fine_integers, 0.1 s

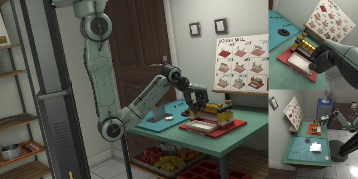R 492 115 887, 13 7 -99, 90 41 15, 12, tips 20 40 149, 31 72 150, 8 71 149, -13 48 79. Base. Camera -1 -1158 1300, 16 97 -20, 97 -19 -16
49220,11517,88721,16626,25751,1979,1212,1967,4050,14888,3083,7197,14990,834,7147,14945,-1335,4810,7919,0,0,0

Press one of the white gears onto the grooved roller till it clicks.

49226,11555,88842,16629,25790,1930,1271,1963,4051,14891,3081,7202,14989,831,7152,14942,-1338,4869,7887,1,0,1
